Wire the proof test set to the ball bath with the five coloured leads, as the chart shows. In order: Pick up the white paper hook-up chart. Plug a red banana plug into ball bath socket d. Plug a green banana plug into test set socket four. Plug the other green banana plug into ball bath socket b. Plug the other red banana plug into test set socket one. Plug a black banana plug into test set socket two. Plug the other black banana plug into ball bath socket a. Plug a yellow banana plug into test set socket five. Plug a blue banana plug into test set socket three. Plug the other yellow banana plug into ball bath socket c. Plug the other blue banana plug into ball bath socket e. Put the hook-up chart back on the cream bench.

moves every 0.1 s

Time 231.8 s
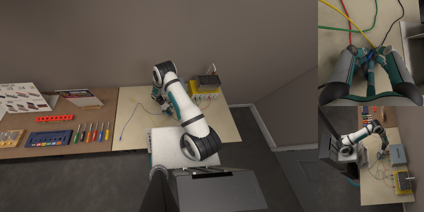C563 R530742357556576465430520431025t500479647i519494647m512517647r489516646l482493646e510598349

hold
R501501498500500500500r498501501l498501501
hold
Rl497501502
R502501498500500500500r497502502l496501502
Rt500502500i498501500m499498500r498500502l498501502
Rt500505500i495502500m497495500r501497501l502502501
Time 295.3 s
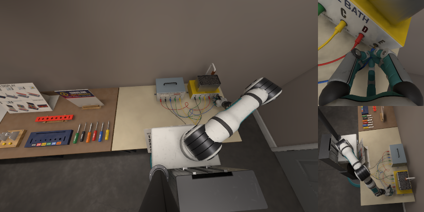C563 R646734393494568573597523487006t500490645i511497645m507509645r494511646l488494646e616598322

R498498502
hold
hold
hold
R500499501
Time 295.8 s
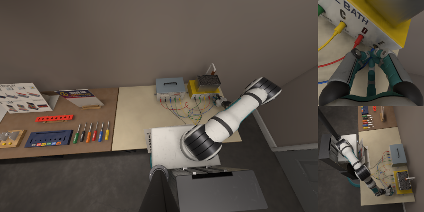C563 R646734393494568573597523487006t500490645i511497645m507509645r494511646l488494646e616598323

R500499504
R499498506
R498497508
R498497510
R498497510
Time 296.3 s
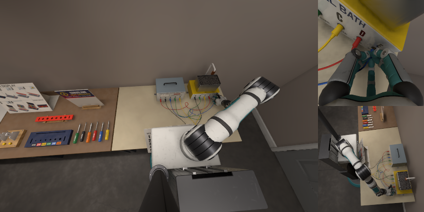C563 R645734396494569572596523487007t500490645i511497645m506509645r493511646l487494646e615599324

R499497511
R499497511
R498497510
hold
hold
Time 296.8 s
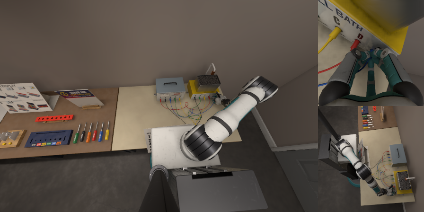C563 R645734398494569572596523486007t500490645i511497645m505509644r492512647l486495647e614599325

R499499500500500500500
hold
hold
hold
hold
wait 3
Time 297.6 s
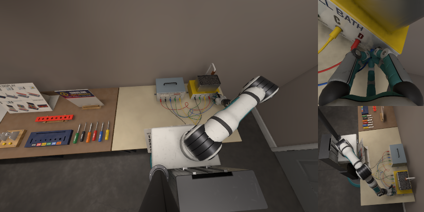C563 R645734397494569572596523486007t500490645i511497645m505508644r493512647l487494646e614599325

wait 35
R499499499500500500500
hold
hold
hold
hold
R499499499
hold
hold
hold
Rt500500499i497501498m499498499r503493496l505504497
Rt500490501i507497500m505507501r497502499l494500499
Rt500482501i521493502m514518503r488515501l481496501
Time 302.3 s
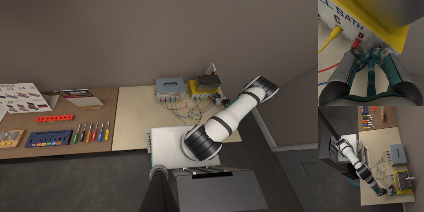C563 R645734397494569572596523486013t500485645i514496645m508511645r492513646l486494645e615599324

Rt500473502i526491502m517523502r484520500l475494501
Rt500479501r485518500l479494501
Ri519494502r492510500
Ri519494502
Ri520494503
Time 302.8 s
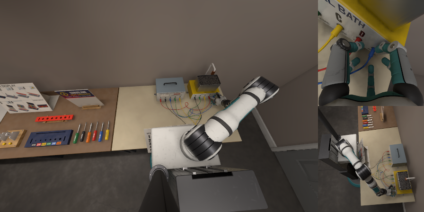C563 R645734396494569572596523486063t500460647i528491644m523532647r477532647l462488647e615599325

Rt500499500i521493503
Ri522493503
R499494503i523493503
R499486500i524493503
R497478494i524492503
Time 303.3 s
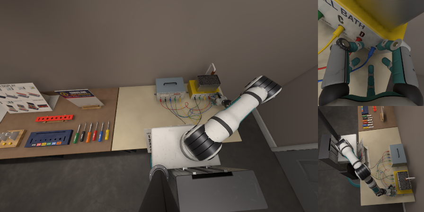C563 R645731395494569572596523486064t500460647i538488645m523532647r477532647l462488647e615597324

R493472485i521493503
R486470477
R476471470i499500501
R467472467i487504499
R462472468i484505499
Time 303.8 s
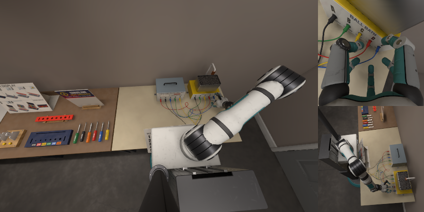C563 R633716380494569572596522486064t500460647i547485648m523532647r477532647l462488647e612578318

R461473470
R461472472
R462472473
R464472475
R468474477
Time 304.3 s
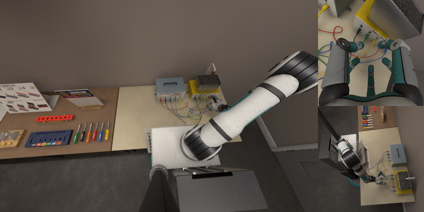C563 R614701366495569572596522486064t500460647i539487647m523532647r477532647l462488647e603559311

R474478480
R480481484
R485485488
R490491492
R495496496
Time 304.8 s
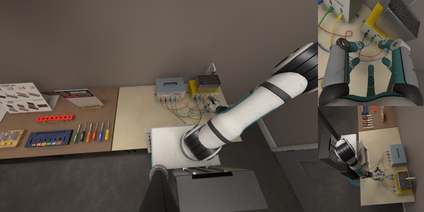C563 R605693359494569572596522486064t500460647i539487647m523532647r477532647l462488647e596549305

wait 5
R500500500
hold
hold
R500499500
B493500500
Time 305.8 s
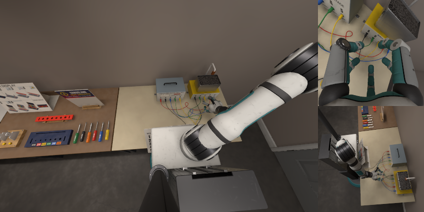C563 R605693359494569572596523486064t500460647i539487647m523532647r477532647l462488647e596549305

B479499501
R500498496501500500500 B464499501
B454499501
B454499501
B463499500
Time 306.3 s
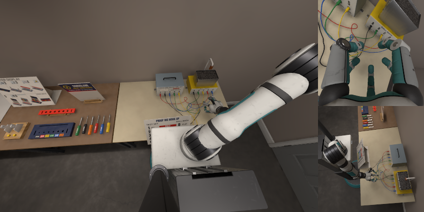C562 R605692359494569572596523486064t500460647i539487647m523532647r477532647l462488647e596549305

B478499500
hold
hold
hold
hold
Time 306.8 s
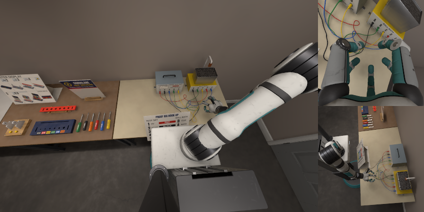C563 R605693359494569572596523486064t500460647i539487647m523532647r477532647l462488647e596549304

hold
hold
hold
hold
hold
